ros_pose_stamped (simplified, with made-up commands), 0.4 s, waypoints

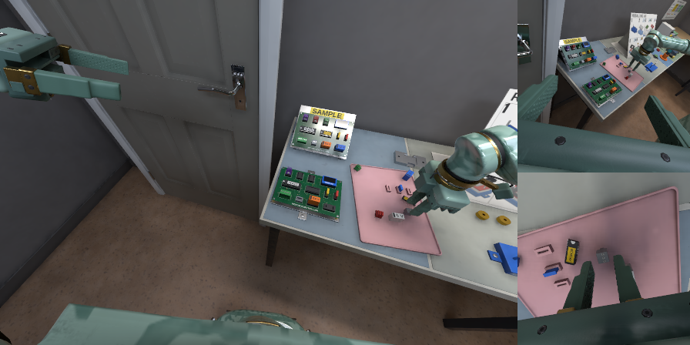R 440 -381 50, 0 0 -100, -99 14 0, 26. L 418 247 373, 38 -85 -37, -87 -46 16, 110. Base. Camera 152 7 515, 61 6 -79, 10 -100 0
right_pose: {position: {x: 0.4402, y: -0.3810, z: 0.0502}, orientation: {x: 0.655, y: -0.756, z: -0.002, w: 0.001}}
right_gripper: {position: 0.0257}
left_pose: {position: {x: 0.4181, y: 0.2470, z: 0.3735}, orientation: {x: 0.731, y: -0.386, z: 0.444, w: 0.345}}
left_gripper: {position: 0.1100}
base: {forward: 0.0000, left: 0.0000, turn_left: 0.000}

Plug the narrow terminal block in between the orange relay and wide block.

right_pose: {position: {x: 0.4406, y: -0.3839, z: 0.0257}, orientation: {x: 0.655, y: -0.756, z: -0.002, w: 0.001}}
left_pose: {position: {x: 0.4182, y: 0.2471, z: 0.3734}, orientation: {x: 0.731, y: -0.386, z: 0.444, w: 0.346}}
